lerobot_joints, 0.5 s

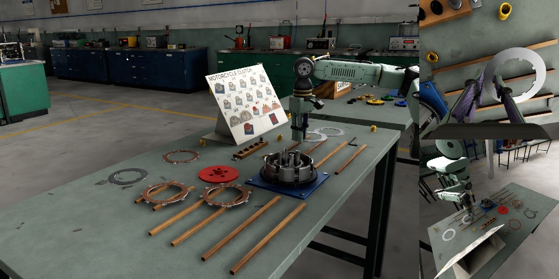R joints 93 102 -80 105 104 -96 43, 598 -303 59, 0 0 -100, -49 -87 0, 22. Torso joints 609. Base. Camera 397 964 468, 39 -87 -31, -92 -40 -4
{"j1.pos": 92.9, "j2.pos": 101.5, "j3.pos": -80.0, "j4.pos": 104.6, "j5.pos": 103.7, "j6.pos": -96.4, "j7.pos": 43.0, "grip.pos": 19, "t1.pos": 609.0, "forward.pos": 0.0, "left.pos": 0.0, "turn_left.pos": 0.0}

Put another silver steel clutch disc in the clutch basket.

{"j1.pos": 84.4, "j2.pos": 110.5, "j3.pos": -76.9, "j4.pos": 110.9, "j5.pos": 114.2, "j6.pos": -94.4, "j7.pos": 90.9, "grip.pos": 8, "t1.pos": 608.1, "forward.pos": -0.1, "left.pos": -0.1, "turn_left.pos": 0.0}
